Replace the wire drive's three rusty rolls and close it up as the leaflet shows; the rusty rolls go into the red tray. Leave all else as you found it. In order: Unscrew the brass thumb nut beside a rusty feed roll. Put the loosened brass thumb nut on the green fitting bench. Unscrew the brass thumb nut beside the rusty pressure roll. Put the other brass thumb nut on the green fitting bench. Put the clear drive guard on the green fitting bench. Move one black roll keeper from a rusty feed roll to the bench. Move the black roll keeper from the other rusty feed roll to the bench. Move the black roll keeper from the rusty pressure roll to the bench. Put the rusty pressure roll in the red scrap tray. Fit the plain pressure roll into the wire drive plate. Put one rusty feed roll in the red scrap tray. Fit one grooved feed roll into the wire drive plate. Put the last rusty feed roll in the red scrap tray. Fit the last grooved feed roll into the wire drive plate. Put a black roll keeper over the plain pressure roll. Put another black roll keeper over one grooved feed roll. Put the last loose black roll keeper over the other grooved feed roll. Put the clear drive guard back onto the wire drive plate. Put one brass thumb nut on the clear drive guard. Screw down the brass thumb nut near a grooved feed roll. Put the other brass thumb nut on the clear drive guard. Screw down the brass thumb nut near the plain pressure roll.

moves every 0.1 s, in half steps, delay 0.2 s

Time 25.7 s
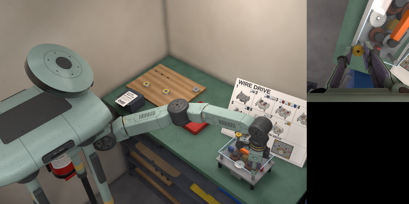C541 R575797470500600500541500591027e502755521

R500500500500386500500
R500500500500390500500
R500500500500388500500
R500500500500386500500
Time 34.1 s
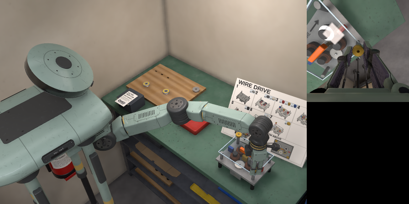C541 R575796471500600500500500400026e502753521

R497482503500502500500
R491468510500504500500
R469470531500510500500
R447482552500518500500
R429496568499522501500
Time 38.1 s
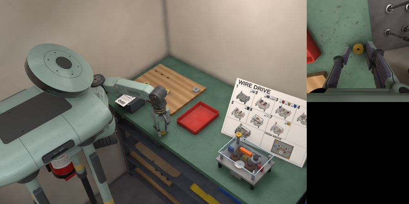C541 R479822562500600500412500452039e399771604

R564450472500538500500e578446498
R572456468499538499500
R576460467499538499500
R576464467500538500500
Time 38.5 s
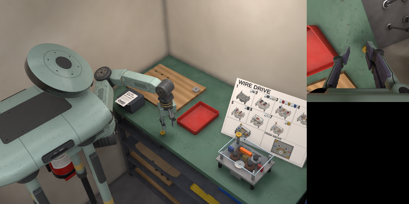C541 R489810558499600500403499474039e413760604

R576466467501538499500
R578470465501538499500e582470475
R578472465500538497500e576456467
R579472464499540499500e575464466
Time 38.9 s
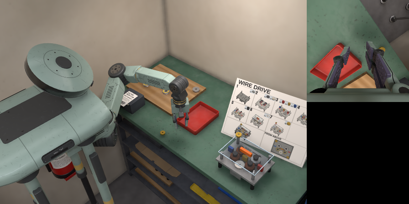C541 R505802551499600500400499503039e433756602

R579474467499538499500e579484464
R581476465501538499500
R581478465501538499500
R579480464500538497500
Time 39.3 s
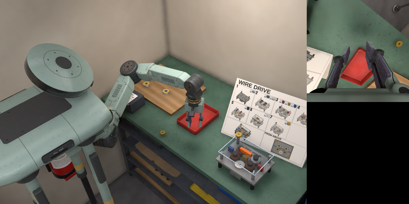C541 R522796543499600500405499531039e449749594

R582482464500538497500
R582484464500538497500
R582484464501538499500
R582488464501538499500
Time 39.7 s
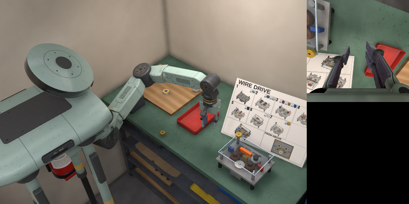C541 R539791536500600500417500556039e466749585

R583490465500538497500
R582496467500538497500
R575504468501536499500
R554516476501526499500
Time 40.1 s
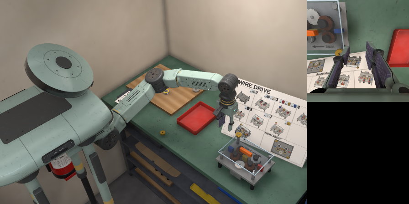C541 R557788528499600500436500577039e480749571

R531522487500516497500
R513516498500508497500
hold
R500502500
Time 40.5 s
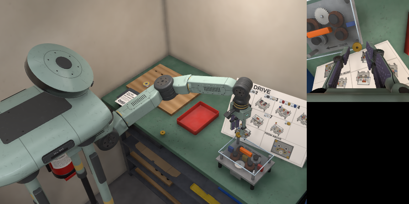C541 R569791523499600500453500588039e489750560

hold
R500502500500502500500
R500504500500514500500
R500510500500526500500
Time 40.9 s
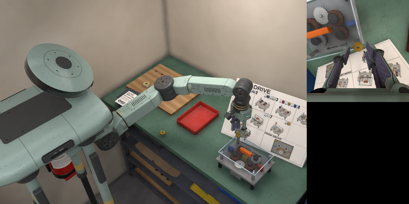C541 R569792523500600500454500589039e489751560

R500516500500520500500
R500520500
R500522500500502500500
R500522500
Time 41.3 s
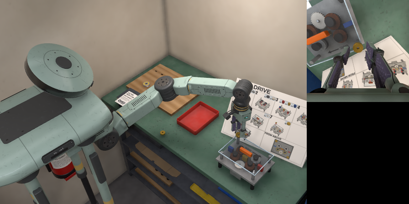C541 R569794523500600500466500594039e489752560

R500516500
R500508500
hold
hold
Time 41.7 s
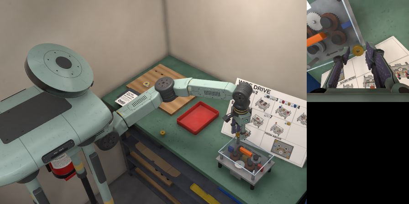C541 R569798523500600500467500594039e489754561

R500500500500500500479
hold
hold
hold
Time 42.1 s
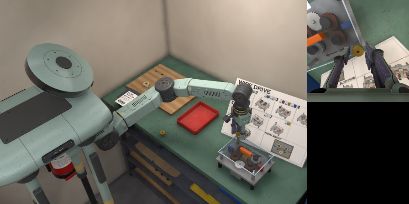C541 R569798523500600500467500594035e489754561

hold
hold
hold
hold
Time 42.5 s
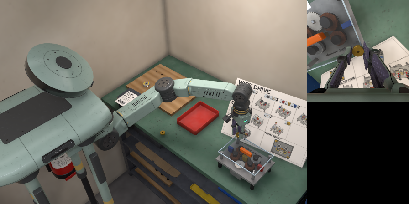C541 R569798523500600500467500594027e489754561

hold
hold
R500498500500456500500
R500498500500412500500
R500498500500394500500
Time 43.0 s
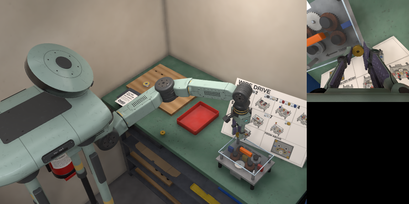C541 R569798523500600500464500593026e489754561

R500498500500394500500
R500498500500394500500
R500498500500392500500
R500498500500394500500
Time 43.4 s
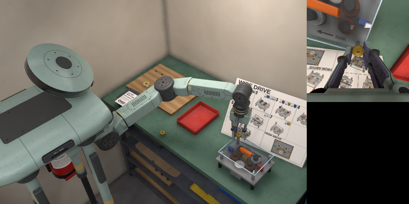C541 R569798523500600500409500541026e489753561

R500498500500392500500
R500498500500392500500
R500498500500392500500
R500498500500394500500
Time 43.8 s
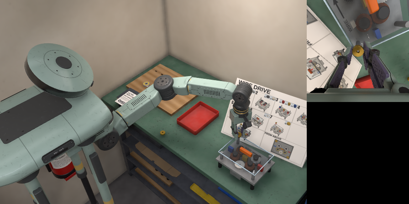C541 R569798523500600500406500465026e488751561

R500498500500392500500
R500498500500390500500
R500498500500394500500
R500498500500394500500
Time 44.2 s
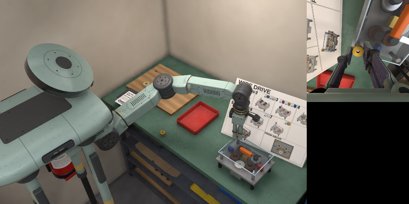C541 R569798523500600500459500409026e488749561

R500498500500394500500
R500498500500392500500
R500498500500390500500
R500498500500390500500
